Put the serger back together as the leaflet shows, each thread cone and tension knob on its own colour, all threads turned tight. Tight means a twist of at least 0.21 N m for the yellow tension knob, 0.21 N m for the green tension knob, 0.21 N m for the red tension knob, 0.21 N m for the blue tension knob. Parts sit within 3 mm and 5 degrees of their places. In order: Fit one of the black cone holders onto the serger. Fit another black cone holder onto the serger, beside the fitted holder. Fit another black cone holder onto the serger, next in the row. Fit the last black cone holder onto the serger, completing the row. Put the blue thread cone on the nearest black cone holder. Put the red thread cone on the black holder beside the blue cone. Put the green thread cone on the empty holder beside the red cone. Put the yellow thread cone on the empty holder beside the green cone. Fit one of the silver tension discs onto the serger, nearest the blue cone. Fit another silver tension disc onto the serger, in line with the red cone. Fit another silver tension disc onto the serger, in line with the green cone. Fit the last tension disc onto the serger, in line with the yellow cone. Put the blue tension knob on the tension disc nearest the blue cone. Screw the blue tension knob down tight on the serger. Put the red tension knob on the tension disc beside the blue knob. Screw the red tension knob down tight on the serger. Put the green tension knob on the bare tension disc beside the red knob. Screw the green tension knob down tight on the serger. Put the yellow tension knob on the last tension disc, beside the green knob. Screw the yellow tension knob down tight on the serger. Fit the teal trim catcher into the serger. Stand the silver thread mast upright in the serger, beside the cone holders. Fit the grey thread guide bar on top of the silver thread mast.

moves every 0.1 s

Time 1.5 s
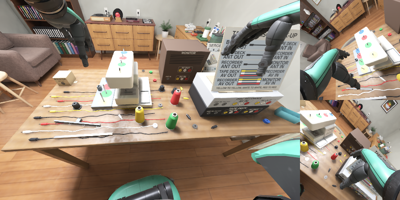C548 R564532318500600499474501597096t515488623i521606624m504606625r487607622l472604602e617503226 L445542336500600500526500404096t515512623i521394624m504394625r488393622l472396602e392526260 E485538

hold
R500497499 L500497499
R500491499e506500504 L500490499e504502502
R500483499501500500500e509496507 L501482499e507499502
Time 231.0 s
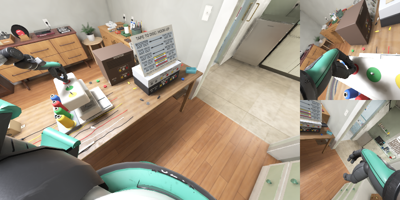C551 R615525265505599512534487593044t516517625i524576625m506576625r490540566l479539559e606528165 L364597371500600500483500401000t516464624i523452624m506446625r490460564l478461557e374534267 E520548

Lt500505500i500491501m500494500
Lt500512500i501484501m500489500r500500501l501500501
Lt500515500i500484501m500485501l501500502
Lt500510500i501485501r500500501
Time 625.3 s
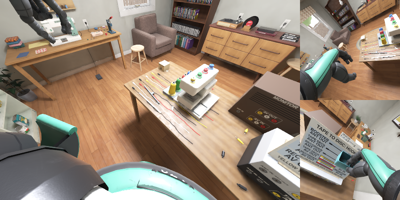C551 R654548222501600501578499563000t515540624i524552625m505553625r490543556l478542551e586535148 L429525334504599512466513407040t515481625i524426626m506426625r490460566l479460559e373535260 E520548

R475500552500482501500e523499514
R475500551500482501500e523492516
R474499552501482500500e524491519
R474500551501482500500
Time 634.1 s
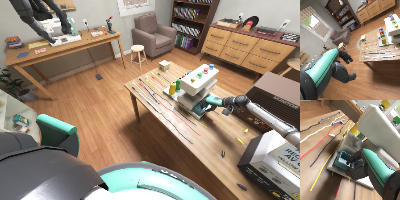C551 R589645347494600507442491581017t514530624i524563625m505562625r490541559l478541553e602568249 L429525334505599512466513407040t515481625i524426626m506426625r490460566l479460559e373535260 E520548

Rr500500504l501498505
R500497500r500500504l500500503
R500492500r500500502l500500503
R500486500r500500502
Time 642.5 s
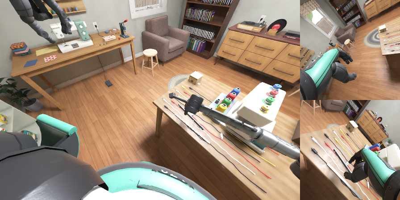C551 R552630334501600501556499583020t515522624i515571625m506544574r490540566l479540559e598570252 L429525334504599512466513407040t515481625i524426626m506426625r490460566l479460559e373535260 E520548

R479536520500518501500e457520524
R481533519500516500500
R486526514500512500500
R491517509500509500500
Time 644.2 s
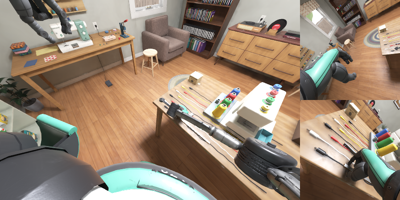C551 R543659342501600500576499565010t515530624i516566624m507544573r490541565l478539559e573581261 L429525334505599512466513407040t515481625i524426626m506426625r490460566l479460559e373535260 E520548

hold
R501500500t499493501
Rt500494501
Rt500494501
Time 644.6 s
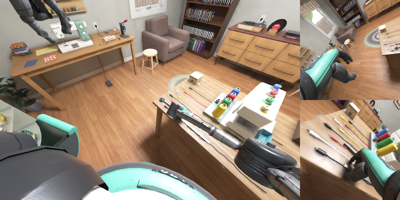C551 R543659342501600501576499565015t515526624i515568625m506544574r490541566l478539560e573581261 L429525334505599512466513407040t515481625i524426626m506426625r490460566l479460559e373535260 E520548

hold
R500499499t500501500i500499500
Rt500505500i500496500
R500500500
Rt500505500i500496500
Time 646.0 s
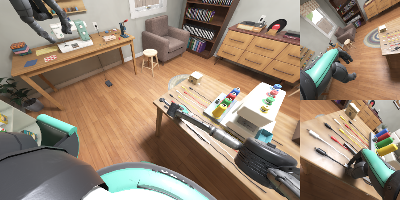C551 R543658342501600501576499565001t515536625i516559625m506544573r490541565l479539559e573581261 L429525334505599512466513407040t515481625i524426626m506426625r490460566l479460559e373535260 E520548

Rm500500497l501500497
Rt501509497i502491497m500500497r500500497
Rm500500497r500500497l501500498
Rm500500497r500500497l501500498
R500499500
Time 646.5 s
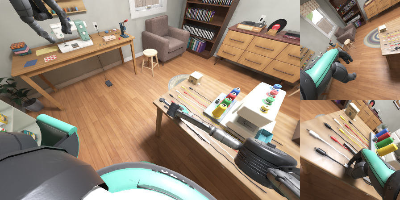C551 R543659342501600501576499565000t515536624i517558625m506544569r490540561l479539555e573581261 L429525334505599512466513407040t515481625i524426626m506426625r490460566l479460559e373535260 E520548

R500496500m500500497r500500497l500500498e502496503
R500491500
R500483500m500500497r500501497l500500498
R500477499
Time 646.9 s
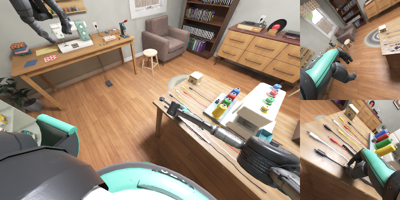C551 R543655342501600501576499565000t516536624i517558625m506544566r491540558l479539553e575580261 L429526334505599512466513407040t515481625i524426626m506426625r490460566l479460559e373535260 E520548

R499470500m500500497l500501498
R500466500
R499465500m500501498r499501499
R500467500e510489504
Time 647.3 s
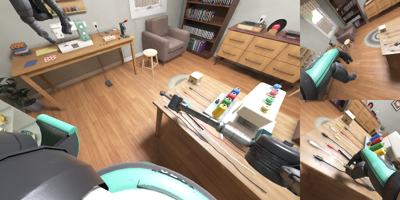C551 R543641342501600501576499565000t515536624i517558625m507544563r490541557l479540551e579577262 L429526334505599512466513407040t515481625i524426626m506426625r490460566l479460559e373535260 E520548

R499469500r499501499l500501500e508488505
R499470499e507490504
R500470499e506491504
R500471500
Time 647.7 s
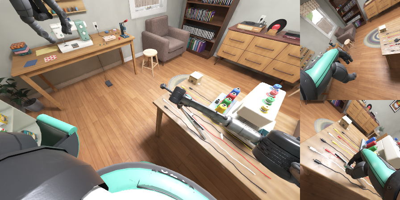C551 R543630341501600501576499565001t515536624i517558625m507545562r490542556l478541551e583572263 L429526334505599512466513407040t515481625i524426626m506426625r490460566l479460559e373535260 E520548

R500471500
R499472500
R500474500
R500476500
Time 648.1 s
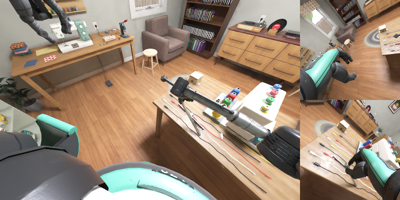C551 R543617342501600501576499565001t515536624i517558625m507545562r490542556l478541551e584569264 L429525334505599512466513407040t515481625i524426626m506426625r490460566l479460559e373535260 E520548

R500477500
R500479499e502490505
R499480499
R500479500
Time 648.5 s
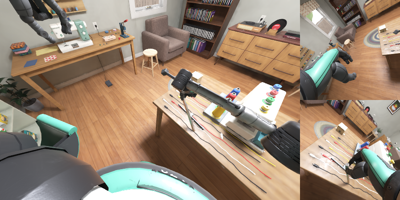C551 R543608341501600501576499565001t515536624i517558625m507545562r490542556l478541551e586566266 L429525334505599512466513407040t515481625i524426626m506426625r490460566l479460559e373535260 E520548

R499480500
R500479500
R499480500
R500480500
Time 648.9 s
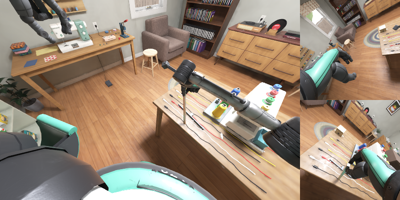C551 R543599342501600501576499565000t515536624i517558625m507545562r490542556l478541551e586563267 L429525334505599512466513407040t515481625i524426626m506426625r490460566l479460559e373535260 E520548

R500481500
R500482499
R500486499
R500490500
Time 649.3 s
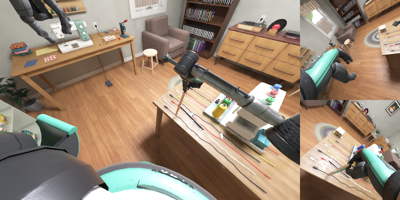C551 R543592341501600501576499565000t515537624i517557625m507545562r490542556l478541551e586561269 L429525334505599512466513407040t515481625i524426626m506426625r490460566l479460559e373535260 E520548

R500495500t502508498i500493498r500501499
hold
hold
hold
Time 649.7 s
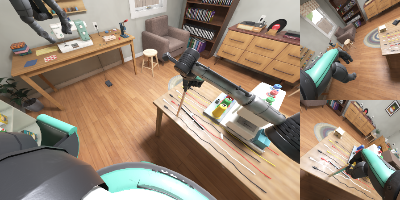C551 R543591341501600501576499565000t516537624i516558625m507545562r490543556l478541551e586560269 L429525334505599512466513407040t515481625i524426626m506426625r490460566l479460559e373535260 E520548

R506493502
R513485504e508490500
R522474506e512484499
R529468508
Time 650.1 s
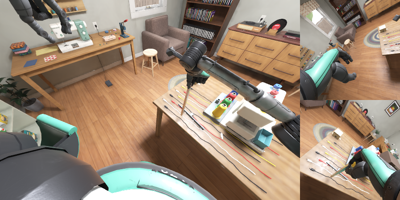C551 R548585343501600501576499565001t516536624i516559625m507545562r490543556l478541551e588556269 L429525334505599512466513407040t515481625i524426626m506426625r490460566l479460559e373535260 E520548

R537467511501500501500
R542472513
R547481514501499500500
R551490516502499500500
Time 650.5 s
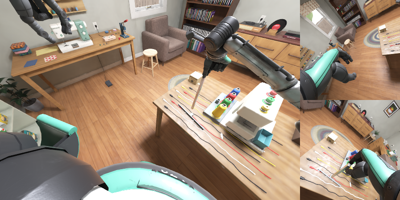C551 R562574348500600502576499565001t516536624i516559625m507545562r490543556l478541551e595551266 L429525334505599512466513407040t515481625i524426626m506426625r490460566l479460559e373535260 E520548

R554496516
R554498516502499500500e515492488
R554499517
R555499517
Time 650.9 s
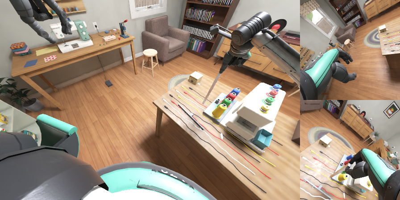C551 R585573355500600503575498566001t516536624i516559625m507545562r490543556l478541551e601548261 L429526334505599512466513407040t515481625i524426626m506426625r490460566l479460559e373535260 E520548

R555500516502499500500t500508497i502491497
R554500517
R552500516502500500500
R547499515502500499500
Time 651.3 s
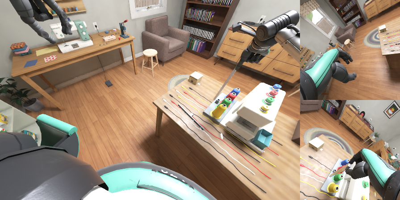C551 R611573363499600505574497567001t516536624i517558625m507545562r490543556l478541551e602545261 L429526334504599512466513407040t515481625i524426626m506426625r490460566l479460559e373535260 E520548

R536500511502500499500
R523500508
R511500504
R504499501
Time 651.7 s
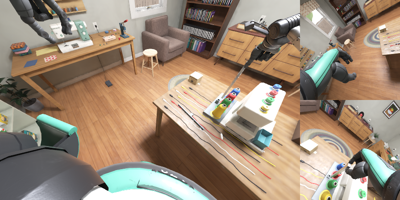C551 R622573366500600506574496567001t515536624i517558625m507545562r490543556l478541551e600543263 L429526334504599512466513407040t515481625i524426626m506426625r490460566l479460559e373535260 E520548

R500499500
hold
hold
hold
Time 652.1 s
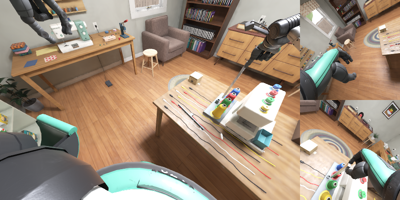C551 R622573366500600507574495567001t515536624i517558625m507545562r490543556l478541551e600543263 L429526334505599512466513407040t515481625i524426626m506426625r490460566l479460559e373535260 E520548

R500501500
hold
R500503501
R499504501500501500500
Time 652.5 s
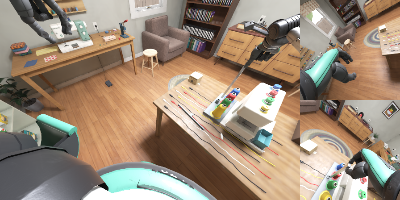C551 R622574367500600507574495567001t515536624i517558625m507545562r490543556l478541551e600544263 L429526334505599512466513407040t515481625i524426626m506426625r490460566l479460559e373535260 E520548

R499505502
R499506502501501500500
R499507502501502500500
R499507502500502500500
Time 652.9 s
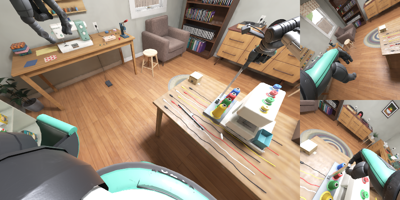C551 R622577367500600507576495565001t515536624i517558625m507545562r490543556l478541551e599545263 L429526334504599512466513407040t515481625i524426626m506426625r490460566l479460559e373535260 E520548

R499506502500502500500
R500506502500502500500
R500505502
R499504501500501500500
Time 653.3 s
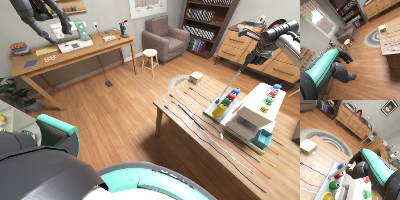C551 R622580368500600507577495563001t515536624i517558625m507545562r490543556l478541551e598545265 L429526334504599512466513407040t515481625i524426626m506426625r490460566l479460559e373535260 E520548

R499503500
R500502500
R500501500
hold
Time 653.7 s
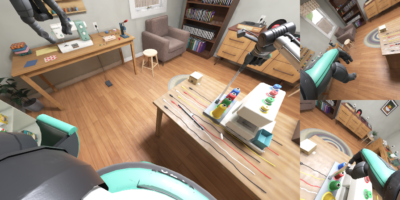C551 R621581369500600507578495563001t515536624i517558625m507545562r490543556l478541551e598546265 L429526334504599512466513407040t515481625i524426626m506426625r490460566l479460559e373535260 E520548

hold
hold
hold
Rt502508498
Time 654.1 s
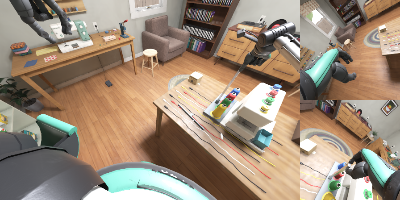C551 R621581369500600507578495563001t515536624i517558625m507545562r490543556l478541551e598546265 L429526334505599512466513407040t515481625i524426626m506426625r490460566l479460559e373535260 E520548

hold
hold
hold
hold
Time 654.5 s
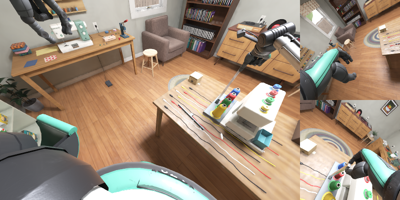C551 R621581369500600507578495563001t516536624i517558625m507545562r490543556l478541551e598546265 L429526334504599512466513407040t515481625i524426626m506426625r490460566l479460559e373535260 E520548

hold
hold
hold
R501499499
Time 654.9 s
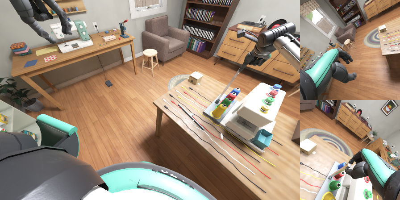C551 R621581369500600507578495563001t516536624i517558625m507545562r490543556l478541551e598546265 L429526334505599512466513407040t515481625i524426626m506426625r490460566l479460559e373535260 E520548

hold
hold
hold
hold
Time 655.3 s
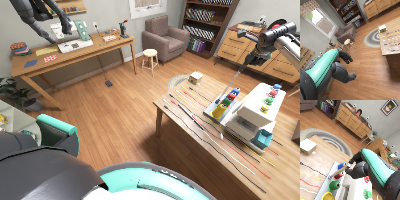C551 R622581368500600507578495563001t516536624i517558625m507545562r490543556l478541551e598546265 L429526334504599512466513407040t515481625i524426626m506426625r490460566l479460559e373535260 E520548

hold
hold
hold
hold
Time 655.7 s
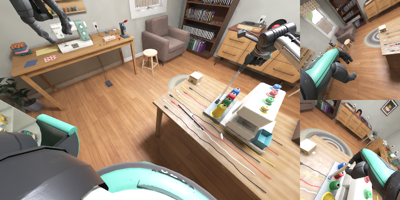C551 R622581368500600507578495563001t516536624i517558625m507545562r490543556l478541551e598546265 L429526334505599512466513407040t515481625i524426626m506426625r490460566l479460559e373535260 E520548

R500499499
hold
hold
R500499498
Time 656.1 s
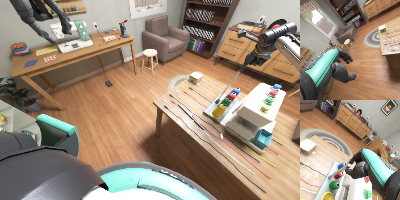C551 R622581368500600507578495563001t516536624i517558625m507545562r490543556l478541551e598546264 L429526334505599512466513407040t515481625i524426626m506426625r490460566l479460559e373535260 E520548

hold
R500500498
R501500498
R501499498
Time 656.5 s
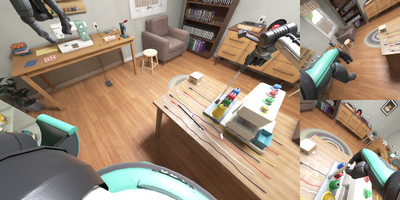C551 R622581368500600507578495563001t516536624i517558625m507545562r490543556l478541551e599546264 L429526334505599512466513407040t515481625i524426626m506426625r490460566l479460559e373535260 E520548

R500499498
Re503497498
R500499499
hold
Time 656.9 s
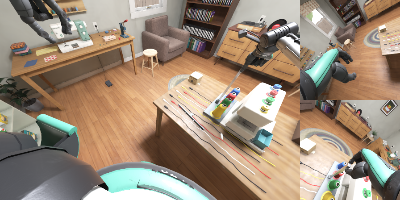C551 R622580367501600507578495563001t516536624i517558625m507545562r490543556l478541551e600545263 L429526334504599512466513407040t515481625i524426626m506426625r490460566l479460559e373535260 E520548

R500499499
hold
hold
hold
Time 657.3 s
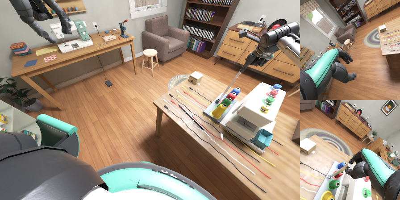C551 R622580367500600507578495563001t516536624i517558625m507545562r490543556l478541551e600545263 L429525334505599512466513407040t515481625i524426626m506426625r490460566l479460559e373535260 E520548

hold
hold
hold
hold
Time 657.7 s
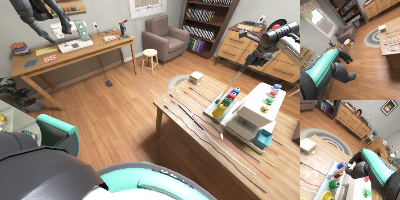C551 R622580367500600507578495563001t516536624i517558625m507545562r490543556l478541551e600545263 L429525334505599512466513407040t515481625i524426626m506426625r490460566l479460559e373535260 E520548

R500501500
R500503500
R500505500
R499505500
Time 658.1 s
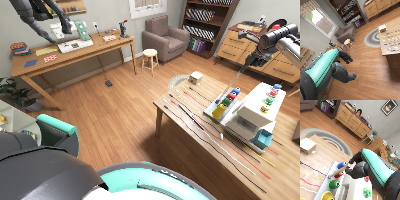C551 R622581367500600507578495563001t516536624i517558625m507545562r490543556l478541551e600546263 L429526334505599512466513407040t515481625i524426626m506426625r490460566l479460559e373535260 E520548

R499505500
R499505500
hold
hold
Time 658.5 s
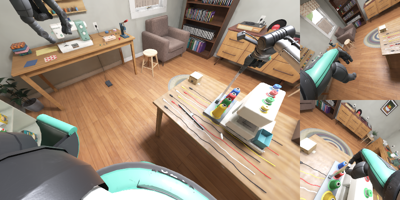C551 R622582367501600507578495563001t516536624i517558625m507545562r490543556l478541551e600547263 L429526334505599512466513407040t515481625i524426626m506426625r490460566l479460559e373535260 E520548

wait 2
R501503499
R501502499
Rt500508497
R501501500
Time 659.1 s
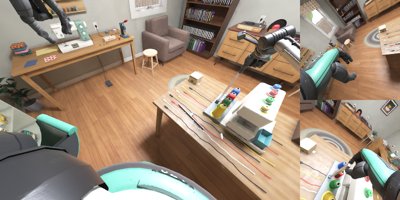C551 R622582367501600507578495563001t516536624i517558625m507545562r490543556l478541551e600547263 L429526334505599512466513407040t515481625i524426626m506426625r490460566l479460559e373535260 E520548

R501500500
R500498500
R500496500
R500496500
